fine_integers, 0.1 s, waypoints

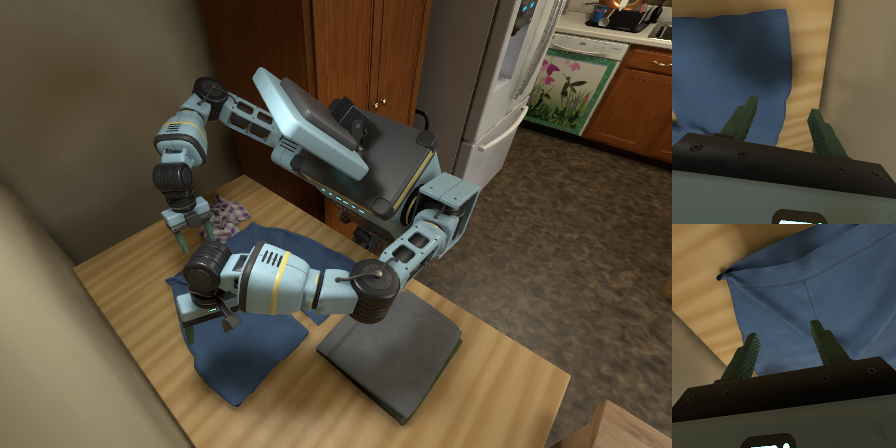R 520 -250 959, 8 12 -99, -99 8 -7, 66. L 652 23 968, 25 -9 -96, 93 -26 27, 66. Base. Camera 723 490 1644, -52 -50 -69, -68 74 -2
51977,-25001,95906,-20384,22044,576,6612,65223,2344,96750,23126,17548,2124,6569,0,0,0

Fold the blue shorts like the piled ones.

57988,-27928,94222,-21872,21699,-417,6612,66502,6093,94051,22188,20764,913,6569,-4,-3,-1
